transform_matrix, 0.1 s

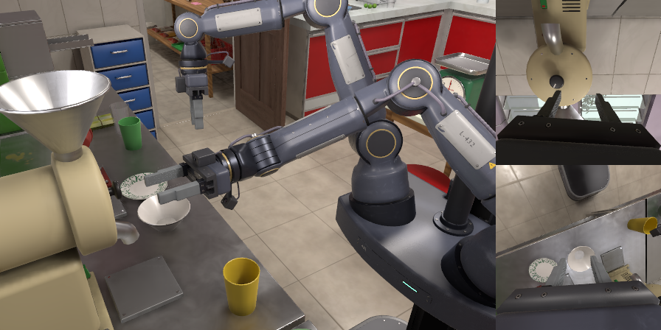R 422 -457 1111, 10 21 -97, 24 94 23, 46. L 615 -197 1134, 100 0 0, 0 100 9, 65. Camera 778 409 1553, -43 -74 -52, -86 51 -1
right matrix: -0.966 0.240 0.099 0.422 0.256 0.944 0.210 -0.457 -0.043 0.228 -0.973 1.111; gripper: 0.046
left matrix: 0.002 -0.004 1.000 0.615 0.094 0.996 0.004 -0.197 -0.996 0.094 0.002 1.134; gripper: 0.065

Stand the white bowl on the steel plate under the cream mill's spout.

right matrix: -0.917 0.353 0.187 0.441 0.396 0.866 0.306 -0.472 -0.054 0.354 -0.934 1.057; gripper: 0.042
left matrix: -0.001 -0.011 1.000 0.596 0.093 0.996 0.011 -0.150 -0.996 0.093 0.000 1.143
